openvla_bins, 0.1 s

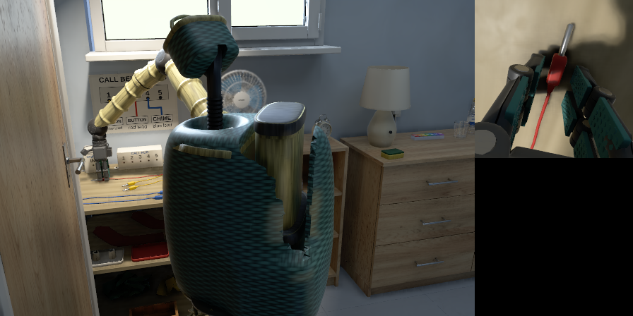R -621 81 1912, 2 95 31, -19 -30 94, 31. Base. Camera 707, -1 -95 -32

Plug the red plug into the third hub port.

128 128 128 128 128 128 65 128 128 128
